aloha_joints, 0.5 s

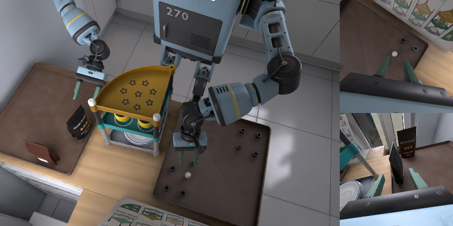R joints 78 63 -102 122 -6 -55 96, 505 -272 999, 90 8 -42, 9 -100 1, 66. L joints 102 26 -113 84 70 -69 89, 581 195 988, 38 19 -90, 42 -91 -2, 38. Torso joints 520. Base. Camera 912 201 1931, -46 -13 -88, -37 93 5
[1.779, 0.461, -1.971, 1.461, 1.228, -1.199, 1.554, 0.35, 1.367, 1.096, -1.785, 2.134, -0.098, -0.961, 1.674, 0.60, 0.520, 0.000, 0.000, 0.000]

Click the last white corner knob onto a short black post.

[1.700, 0.440, -1.999, 1.370, 1.187, -1.123, 1.551, 0.35, 1.367, 1.097, -1.785, 2.135, -0.099, -0.961, 1.674, 0.60, 0.520, 0.000, 0.000, 0.000]
